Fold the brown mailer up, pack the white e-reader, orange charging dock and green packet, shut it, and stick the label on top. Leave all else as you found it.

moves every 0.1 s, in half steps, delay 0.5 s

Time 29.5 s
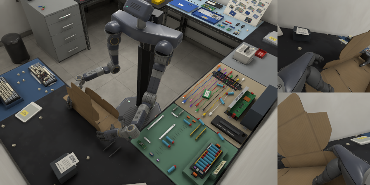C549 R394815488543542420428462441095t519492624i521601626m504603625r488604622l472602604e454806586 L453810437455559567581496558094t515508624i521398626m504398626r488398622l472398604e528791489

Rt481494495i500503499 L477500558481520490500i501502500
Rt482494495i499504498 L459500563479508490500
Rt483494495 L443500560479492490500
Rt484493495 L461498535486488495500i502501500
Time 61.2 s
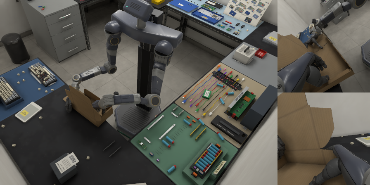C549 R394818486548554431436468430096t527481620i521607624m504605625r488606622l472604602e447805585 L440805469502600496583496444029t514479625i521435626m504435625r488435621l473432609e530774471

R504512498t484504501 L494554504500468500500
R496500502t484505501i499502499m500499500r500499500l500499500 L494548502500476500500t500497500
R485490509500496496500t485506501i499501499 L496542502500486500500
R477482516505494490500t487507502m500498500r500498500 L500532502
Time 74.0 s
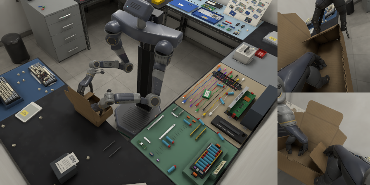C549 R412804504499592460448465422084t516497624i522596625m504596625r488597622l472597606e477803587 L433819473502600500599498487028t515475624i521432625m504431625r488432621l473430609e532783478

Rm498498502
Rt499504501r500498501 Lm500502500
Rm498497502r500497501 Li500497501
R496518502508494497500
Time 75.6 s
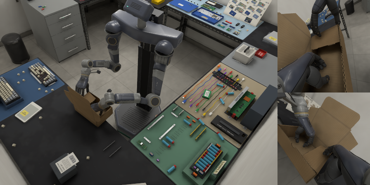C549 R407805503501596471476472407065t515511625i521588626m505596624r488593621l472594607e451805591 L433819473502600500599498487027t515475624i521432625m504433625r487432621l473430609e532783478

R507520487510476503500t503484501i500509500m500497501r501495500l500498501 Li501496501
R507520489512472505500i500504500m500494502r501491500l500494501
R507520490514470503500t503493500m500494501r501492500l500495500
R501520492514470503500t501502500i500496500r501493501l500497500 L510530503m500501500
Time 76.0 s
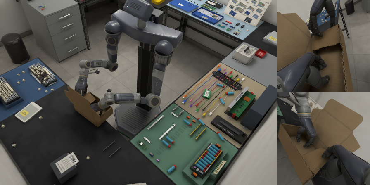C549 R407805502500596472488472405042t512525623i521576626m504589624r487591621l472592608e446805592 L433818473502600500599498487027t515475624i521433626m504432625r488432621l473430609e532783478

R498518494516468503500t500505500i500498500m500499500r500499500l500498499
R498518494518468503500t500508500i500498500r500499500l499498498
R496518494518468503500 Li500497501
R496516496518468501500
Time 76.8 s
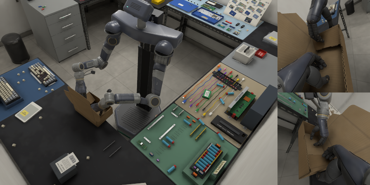C549 R408809498501599487533487406052t515515624i521580626m504584625r488585621l473580610e422797590 L433818473502600500599499487027t515475624i521432626m504433625r488432621l473430609e532783478

R496512498521472510500l500499500
R498508498511482507500
R500504500504494502500r500499500
hold
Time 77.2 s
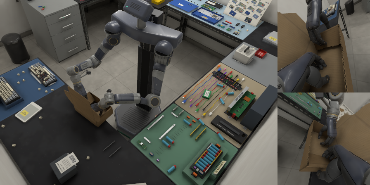C549 R407811498500600499552499415050t515517624i521580626m504584625r488585621l473582609e411789585 L433819473502600500599498487027t515475624i521432625m504433625r487432621l473430609e532783478

R500500500500500500500t500505499i500495499m500494499 L500500500500500500500
Lm500499501
Rr500499500
Rt500504500i500497500m500496500 Li500501500m500501500
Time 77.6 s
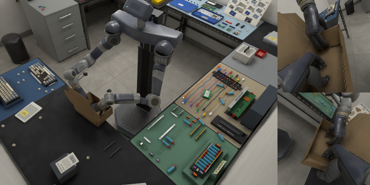C549 R407813498494599510566511425050t515517624i521580626m504584625r488584621l473581609e406784580 L433819473502600500599498487028t515475624i521432625m504432625r488432621l473430609e532783478

Rt500506499i500497500m500495500r500499500l500499500
Rt500507499i500496500r500499500 Li500502499
R500504500504492504500t500509499i500496500m500495500 L506510500498502496500i500502499
R500510500509480511500t500510498i500495499m500494499r500499500l500499500 L512524501499502492500i500503499
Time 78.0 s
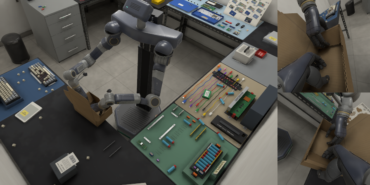C549 R406813497494599510566511426044t516520624i521576625m504581625r488583621l473581609e406784580 L433818473501600501599499488029t515475624i521430626m504431626r488432621l473430609e532784479

R500512502507476515500t500511498i500494499m500494499r500498500 L514528501499502492500
R500512502499480516500t500511498i500494499m500495499l500499500 L514528501
R502510502495486514500t500510498i500494499m500496499r500498500l500499500 Li500504500
R502506500495492508500t500511498i500494500m500496500r500498500 Li500505500
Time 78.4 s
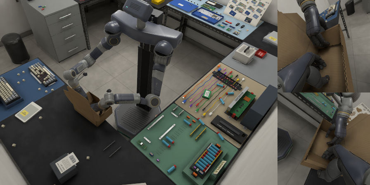C549 R406813498493599511567513427039t516522624i521574625m504578625r488582621l473580609e405784579 L433818473501600500599499487029t515475624i521430625m504432625r488432621l473430609e532783478

R500504500498496504500t500512497i500494499l500499500 Lm500499500
R500504502498498502500t500513497i500493499m500497500r500498500l500499500 Li500506500
R498502502498500498500t500514496i500490498m500496499r500498500 Li500507500
R496500502498500496500t500515496r500498500l500498500
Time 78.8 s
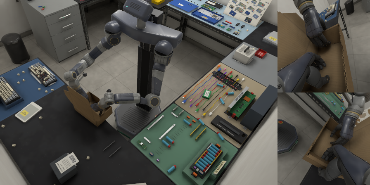C549 R405815498481598510576521438027t516528623i520569624m504572624r488580621l473579609e404782578 L433819473501600500599499487029t515475624i521430625m504432625r487432621l473430609e532783479

R496500502496500496500t500516496i500489498m501495499r500498500 Li500508500
R496498502494500494500t500517495i500487497m501494499r500497500 Lm500501500
R498494502493500491500t500517494i500486496m500493498l500498500 Li500508499
R498490502493500491500t500518494i500485496m500493498r500497500 Li500509499
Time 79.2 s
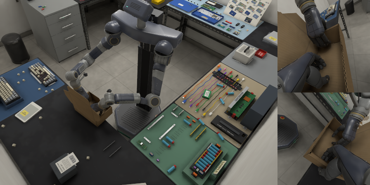C549 R405815499479598507577521439025t516530623i520569625m504570625r488578621l473578609e404783579 L433819473501600500599499487029t515475624i521429625m504432625r488432621l473430609e532784479

R498488502493500489500t500519494i499484496m500492498r500497500
R498486502491500489500t500520493i499484496r500497500l500498500
R498484500491502489500t500521492i499482495m500491498r500497500
R498482500491502489500t501523491i500481494m500490497r500497500l500498500 Li499509498
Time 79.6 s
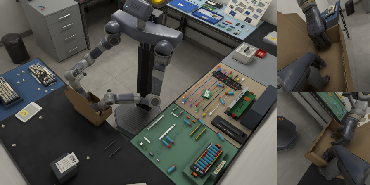C549 R404815499484599504578515439022t516532623i521569625m504569625r488576621l473576609e405784581 L433818473501600500599499487029t515475624i521430626m504432625r488432621l473430609e532784479

R500482500491500489500t501524490i500481494r500497500l500498500
R500482500491500489500t501526489i499481494m501491497r500497499
R498482500493500491500t501527488m501490496r500497499l500498500
Rt501528488i499480493m501489496r500497500l500498500
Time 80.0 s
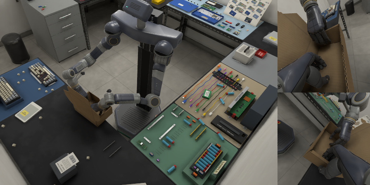C549 R404814499493600497578504438019t516533623i521567625m504567625r488572621l473574609e406785583 L432818473501600500599499487028t515475624i521431626m504432625r488432621l473430609e532784479

Rt501528487i499478492m500488495r500498500 Li500507499
Rt501529486i499477491r500498500l500498500
Rt501530485i499477491m500487495r500497500
Rt502531485l500498500 Lm500499500
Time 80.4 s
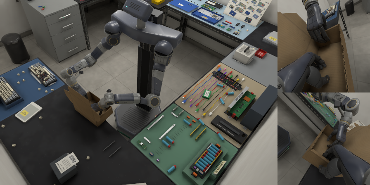C549 R404812499501600491578494438016t516535623i521566626m504566625r488568620l473572609e408787584 L432818473501600500599499487027t515475624i520433625m504433625r488432621l473430609e532784479

Li501505500
Rt502528485i499481492m501490496r500497499l500498500 Lm500498501
Rt503529485i499480492r500497499l500498500 Lt500500501i501497502
R502492500498500500500t503530484i499479491m500489496l500498500 Li500495502m500497502
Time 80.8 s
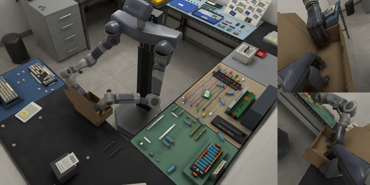C549 R404812499501600491578493438009t516538623i520561625m504562624r488565621l473569609e408787584 L432818473501600500599499487026t515475624i520434625m504433625r488432621l473430609e532783479

R502492500498500498500t503532482i499477490m500488495r500497500l500498500 Li500493503m500496503
L512530501i500491503
R500492500498500498500t503533481i498476489m501487494l500498500 Li501490503m500496503
Rr500496499l500498500 Li501488503m500496503
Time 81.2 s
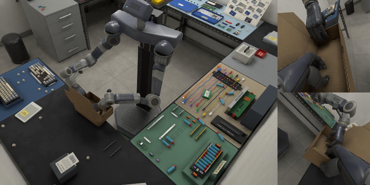C549 R404811499501600490578493438004t516541622i521559625m505560624r488562620l473567609e408786584 L433818473502600500599498487022t515474624i521441623m504434624r487432621l473430609e532783478

Li501487503
Li500486503m500496503
Rm500487494l500498500 Lt500501500i500484503
Li500483503
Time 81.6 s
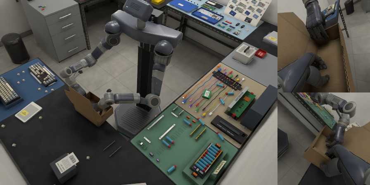C549 R404811499503599489578491438003t515541622i518558625m504560624r488561621l473565609e408787584 L433818473502600500599498487022t515474625i521440624m504433624r488432621l473430609e532783478

R502500498506502506500 Li500482503m499496504
R506512496515502517500 Li500481503
R508522495518500523500l500498500e485486489 Li500481503
R508526495520500526500t504533482i500479490m501489494 Li501483502
R508530495517500519500t502518493i500490496m500495498r500499500l500499500 Li501484502
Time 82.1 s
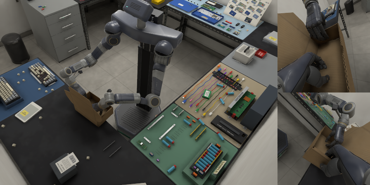C549 R404811499503599489578491438003t515540623i520558625m504559625r487561621l473563609e408787584 L433818473502600499599498487024t515474625i521439624m504432624r488432621l473430609e532783478

Rt500501500i500501501m500501501r500502500l500502500 L506530502501500492500i501486501
R504524500t500500499i499504501m499504502r500504501l500504500 L504530502m500498502
R502516500502500496500t500499499i500505501m500505501r500505500l500505500 Li501488501
Ri500504500m500504500r500503500l500503500 Lm500498502
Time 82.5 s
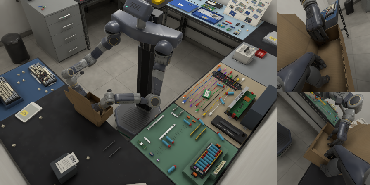C549 R404813499490599498578507438003t515539623i520557624m504558624r488559620l473561609e405784582 L434818473502600499599498487028t515475625i521432626m504431626r487432621l473430609e532783478

Ri500502500m500501500r500499500l500501500 Li501488502
R502502500500500500500
Rm500499500 Li500489502
Rt501501499i500501500m500501500r500501500l500501500
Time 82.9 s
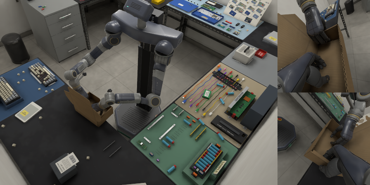C549 R405816498484599503577515438009t515535624i520559625m504559624r488561621l473564609e405784581 L434818473502600499599498487029t515475625i521430625m504432626r488432621l473430609e532784478

R500492500496498496500t501497500i501502500m500502500r500503500l500502500 Li500490502
R496478502493496489500t501496501i501503500m500503501r500503501 Li500490501m500498501
R492458499493496487500t501496501 Li500491501
R490440495497498490500r500501501
R495432492501500492500t500499500 L508516503
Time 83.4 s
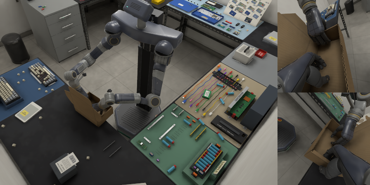C549 R405816498485599503577514438013t514533623i520561625m504561624r488561621l473566609e405784581 L434818473502600499599498487029t515475625i521430626m504432626r487432621l473430609e532784478

R501436492t499499500i500502500m500502500r500502500l500501500 L508494503i500492502
R498450500500510494500 L502484502498492498500
R489464509499522492500t500498500m500502500r500502500l500501500 L494486504495478508500i500498500m501501500
R482474519497530490500i500501500l500502500e502504526 L492492505493468513500i500507499m500502499
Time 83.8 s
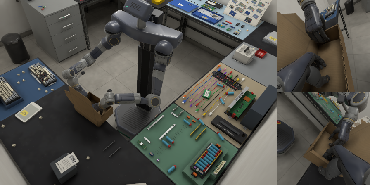C549 R404807498492600498580505440020t516529624i521564625m504564625r488565622l473567609e403782580 L434818473502600499599498487029t515475625i521430625m504432626r488432621l473430609e532784479

R478480522495534490500t500498500i500501500m500501500r500501500 L489496507493466515500i500509499
R470482528494534494500i500502500m500502500r500502500l500502500 L488498505493466515500i500507499
R461484537496534496500t500498500 L486500505493466513500m500501499
R457482543496534498500i500502500m500502500r500502500l500502500 L486500505493466515500
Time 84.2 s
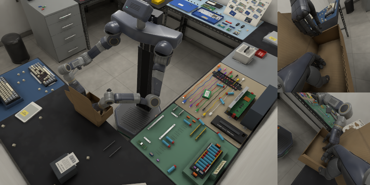C549 R403797497497600499576502435022t515528624i521566625m504566625r488566622l473568609e400778578 L433817473502600499600497492034t515475625i521423627m504430627r488432621l473430609e533784479

R456482545496532498500t500498500 L488498503493466515500
R454482545494534498500t500498500i500502500m500502500r500502500l500502500 L486498503493466515500e492516525
R456482545494534498500r500501500 L486500503493466515500e488514523
R467488532498524498500 L484500503493466515500e484512527
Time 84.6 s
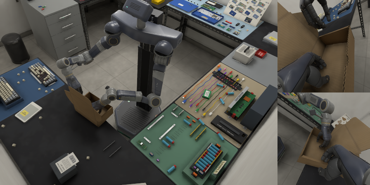C549 R397792502502600496557495418026t515527624i521567625m504568625r487568622l473570609e402781586 L430816474492599493598509518028t515475625i521431626m504431626r488432621l473430609e535790486

R487494513500510500500 L484498503493466515500e480510527
L484500501493466515500e476506522
L484500501493464515500e473502518
L484498503493464515500
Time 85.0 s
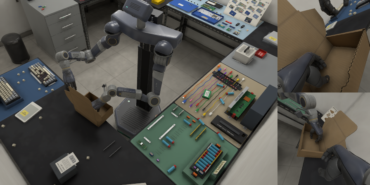C549 R386789512503600491534490406030t515524624i521570625m504570625r487570622l473572609e406784594 L426816474484598485589521541028t515475625i521432626m504432625r488432621l473430609e533794492

L482498501491466515500
L481498492493476511500
L479498480498488506500
L477498464
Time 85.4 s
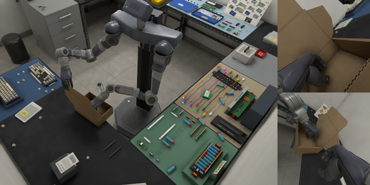C549 R383787515503599490527490404031t515524624i521570625m504570625r487570622l473573609e406784595 L421816474477594474569535563028t515475625i521432626m504432625r488432621l473430609e528796497

L470500453
L466500447
L464498447
L464498447
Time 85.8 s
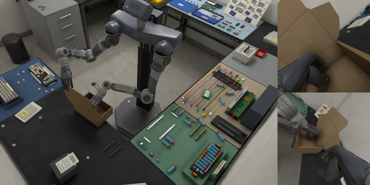C549 R383787515503599490527490404031t515524624i521570625m504570625r487570622l473573609e406784595 L416815472475590465553543573028t515475625i521432626m504432625r488432621l473430609e521794498

L464498449
L469498455
L477498464
L493480487502502500500e489482487
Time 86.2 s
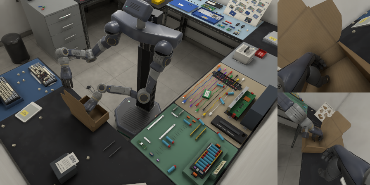C549 R383788515503599490527490404031t515524624i521570625m504570625r487570622l473573609e406784595 L409816461475591466553542573028t515475625i521432626m504432625r488432621l473430609e515789494

L513454515504500496500e505492486
L524434528506500496500
L522424528506500496500
L518424521506500494500
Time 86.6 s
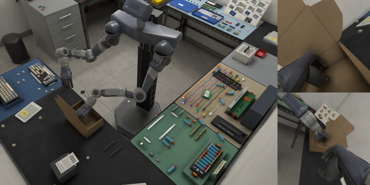C549 R383788515503599490527490404031t515524624i521570625m504570625r487570622l473573609e406784595 L401816451475591466553542573028t515475625i521432626m504432625r488432621l473430609e508782492

L515428519
L513448515504500498500
L509470509502500498500
L506486504
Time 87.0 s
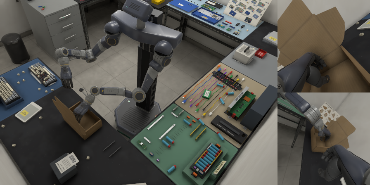C549 R383787515503599490527490404031t515524624i521570625m504570625r487570622l473573609e406784595 L404803455477593470555538575028t515475625i521432626m504432625r488432621l473430609e509781489

hold
L502498500
hold
hold
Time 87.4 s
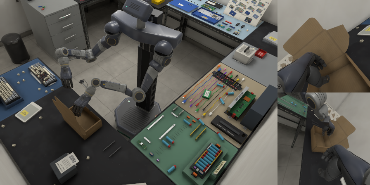C549 R383788515503599490527490404031t515524624i521570625m504570625r487570622l473573609e406784595 L407792458480594472556534576028t515475625i521432626m504432625r488432621l473430609e507779488

hold
L504498500
R506498500 L506496500
hold
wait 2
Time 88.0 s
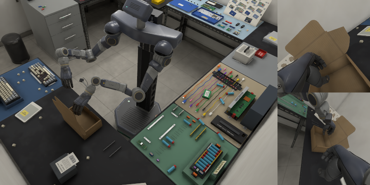C549 R383788515503599490527490404031t515524624i521570625m504570625r487570622l473573609e406784595 L407791459480594472556534576028t515475625i521432626m504432625r488432621l473430609e507779488

R462498521502498500500 L544488497500502500500
R424498542504496502500e471466514 L587478495500504500500e561532487
R410496549504496502500e465458515 L601476492500504502500e573536490
R412496547506496502500e465456507 L601478492500504502500e572536500
R410498547506494502500e464452503 L603482492500504500500e570536507
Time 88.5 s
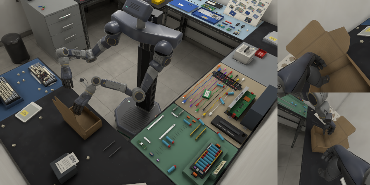C549 R384787515503599490527490404031t515524624i521570625m504570625r487570622l473573609e406784595 L407791458480594472556534576028t515475625i521432626m504432625r488432621l473430609e507779488

R410498547506494502500 L603484492500504500500e569534513
R410498547506496502500 L601484492500504500500
R412498545506496502500 L603484492498504500500
R412498545504496504500 L603486492500504500500
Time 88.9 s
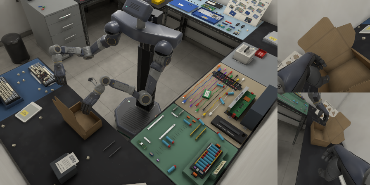C549 R363787526502600494531494405031t515524624i521570625m504570625r487570622l473573609e399776598 L430786456478593472558535574028t515475625i521432626m504432625r488432621l473430609e522787486

R418498544504496504500 L603486492500504500500
R452498528 L603486492500504500500
R485498509 L601486492500504500500
L601484492500504500500
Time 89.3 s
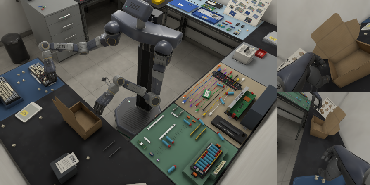C549 R342788537502600498535498406031t515524624i521570625m504570625r487570622l473573609e392764597 L451782454476593472560536571028t515475625i521432626m504432625r488432621l473430609e537795491

L603484492500504500500e535512539
L601486492498504500500e531508537
L601486492498504500500
L601486492500504500500
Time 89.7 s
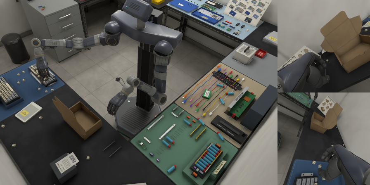C549 R333787542500600499536499407031t515524624i521570625m504570625r487570622l473573609e387755594 L473779452475593473562537569028t515475625i521432626m504432625r488432621l473430609e549800502

L593488491500504500500
L558492497
hold
L502500500
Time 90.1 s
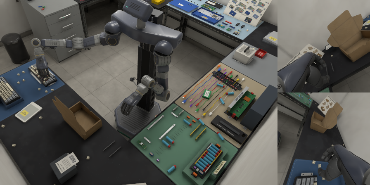C549 R333788541500600500536500407031t515524624i521570625m504570625r487570622l473573609e387755594 L493777451474593472564538567028t515475625i521432626m504432625r488432621l473430609e555803511

hold
hold
hold
B500498502
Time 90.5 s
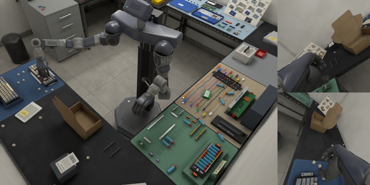C549 R333787541500600500536500407031t515524624i521570625m504570625r487570622l473573609e387755594 L505775449473592473565538566028t515475625i521432626m504432625r488432621l473430609e557803513

B499491509
B497481520
B495471531
B495462539
B494454547
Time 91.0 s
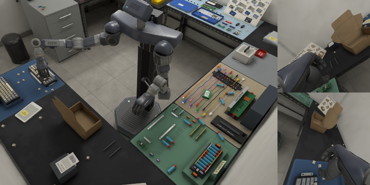C549 R333788541500600500536500407031t515524624i521570625m504570625r487570622l473573609e387755594 L505775449474593473565538566028t515475625i521432626m504432625r488432621l473430609e557803513

B494447554
B494442560
B494439563
B493438565
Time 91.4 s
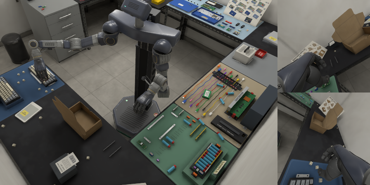C549 R329787534500600500543500409031t515524624i521570625m504570625r487570622l473573609e377755590 L507775455476593471560538571028t515475625i521432626m504432625r488432621l473430609e553803525

B493437565
B493438564
B494441561
B494446557
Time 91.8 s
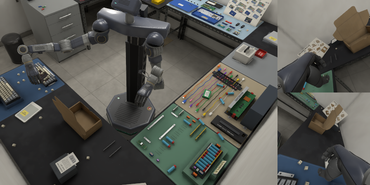C549 R318787516500600500559500420031t515524624i521570625m504570625r487570622l473573609e356755580 L508775473482593467545538581028t515475625i521432626m504432625r488432621l473430609e541803548

B495452551
B495459543
B496467534
B496477525
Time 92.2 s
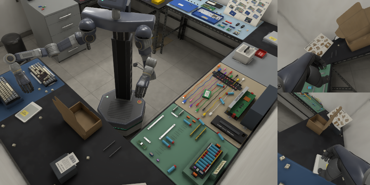C549 R311788498500600500573500431031t515524624i521570625m504570625r487570622l473573609e336755566 L506775488488593464530538588028t515475625i521432626m504432625r488432621l473430609e524803570

B498486515
hold
hold
hold
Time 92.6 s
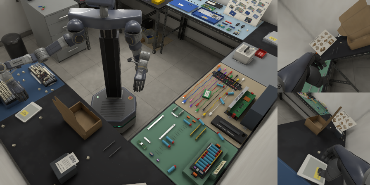C549 R308788479500600500583500444031t515524624i521570625m504570625r487570622l473573609e324755553 L502775501494593463516538591028t515475625i521432626m504432625r488432621l473430609e509803583

hold
hold
hold
hold
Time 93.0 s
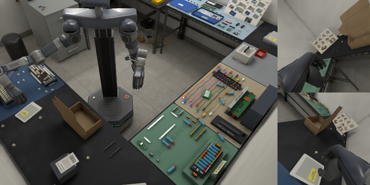C549 R309788476500600500584500446031t515524624i521570625m504570625r487570622l473573609e322755551 L502775503495593463513538592028t515475625i521432626m504432625r488432621l473430609e506803586

hold
hold
Rt500496501i500505501m500501500
Rt500480502i501523499m500514500r500507500l500502500
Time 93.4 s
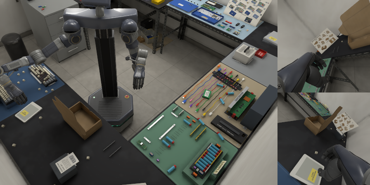C549 R309788477500600500584500446031t515524624i521570625m504570625r487570622l473573609e322755551 L502775504495593463513538592028t515475625i521432626m504432625r488432621l473430609e507803586

Rt499461497i500538494m500535496r500521500l498513499
Rt500450485i500550483m500550487r500542493l497530493
Rt498461483i500535485m500543484r500549485l496540484
Rt500477484i500521487l498533481
